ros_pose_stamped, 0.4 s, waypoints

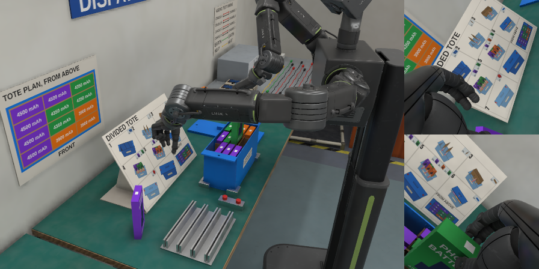R 387 -5 287, 0 0 -100, 97 -25 0, 17, tips 13 25 104, 20 54 105, 5 54 105, -8 34 49, -17 32 45. L 563 361 302, 0 0 -100, -65 76 0, 36, tips 12 -15 104, 20 -64 105, 5 -63 105, -8 -34 55, -18 -33 50. Base. Camera 333 1273 839, 13 -87 -47, -99 -16 2
right_pose: {position: {x: 0.3870, y: -0.0047, z: 0.2873}, orientation: {x: -0.789, y: -0.614, z: 0.003, w: 0.000}}
right_gripper: {position: 0.0166}
right_thumb: {thumb_x: 0.0129, thumb_y: 0.0250, thumb_z: 0.1043}
right_index: {index_x: 0.0200, index_y: 0.0543, index_z: 0.1047}
right_middle: {middle_x: 0.0051, middle_y: 0.0542, middle_z: 0.1052}
right_ring: {ring_x: -0.0079, ring_y: 0.0344, ring_z: 0.0488}
right_little: {little_x: -0.0169, little_y: 0.0321, little_z: 0.0453}
left_pose: {position: {x: 0.5632, y: 0.3606, z: 0.3020}, orientation: {x: -0.345, y: 0.939, z: 0.001, w: 0.000}}
left_gripper: {position: 0.0360}
left_thumb: {thumb_x: 0.0125, thumb_y: -0.0149, thumb_z: 0.1045}
left_index: {index_x: 0.0202, index_y: -0.0636, index_z: 0.1051}
left_middle: {middle_x: 0.0049, middle_y: -0.0635, middle_z: 0.1050}
left_ring: {ring_x: -0.0084, ring_y: -0.0339, ring_z: 0.0554}
left_little: {little_x: -0.0180, little_y: -0.0332, little_z: 0.0503}
base: {forward: 0.0000, left: 0.0000, turn_left: 0.000}

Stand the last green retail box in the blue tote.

right_pose: {position: {x: 0.3882, y: -0.0050, z: 0.2161}, orientation: {x: -0.787, y: -0.617, z: 0.001, w: 0.003}}
right_gripper: {position: 0.0020}
right_thumb: {thumb_x: 0.0148, thumb_y: 0.0434, thumb_z: 0.0982}
right_index: {index_x: 0.0189, index_y: 0.0462, index_z: 0.1026}
right_middle: {middle_x: 0.0049, middle_y: 0.0452, middle_z: 0.1015}
right_ring: {ring_x: -0.0081, ring_y: 0.0346, ring_z: 0.0484}
right_little: {little_x: -0.0164, little_y: 0.0320, little_z: 0.0456}
left_pose: {position: {x: 0.5630, y: 0.3605, z: 0.3021}, orientation: {x: -0.345, y: 0.939, z: 0.000, w: 0.000}}
left_gripper: {position: 0.0365}
left_thumb: {thumb_x: 0.0126, thumb_y: -0.0143, thumb_z: 0.1045}
left_index: {index_x: 0.0202, index_y: -0.0636, index_z: 0.1050}
left_middle: {middle_x: 0.0049, middle_y: -0.0634, middle_z: 0.1050}
left_ring: {ring_x: -0.0087, ring_y: -0.0343, ring_z: 0.0547}
left_little: {little_x: -0.0178, little_y: -0.0333, little_z: 0.0503}
base: {forward: 0.0000, left: -0.0001, turn_left: 0.000}
